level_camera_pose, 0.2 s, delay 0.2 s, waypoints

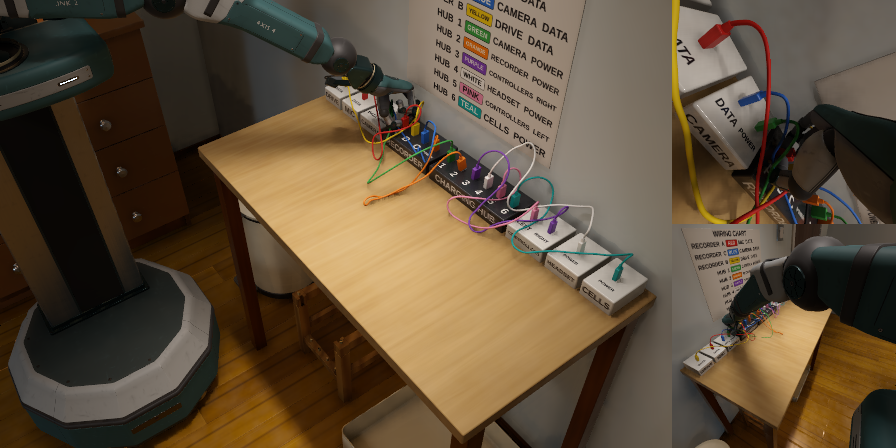R 113 854 1228, 28 92 -28, 81 -7 58, 5, tips 16 33 106, 18 60 109, 7 45 62. Base. Camera 897, -3 68 73, 100 5 0
R528713557528592472581493558005t500500500i500500500m500500500 B500500500

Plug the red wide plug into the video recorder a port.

R528714557527592471582493557000t503510495i503487493m500500501 B499500500
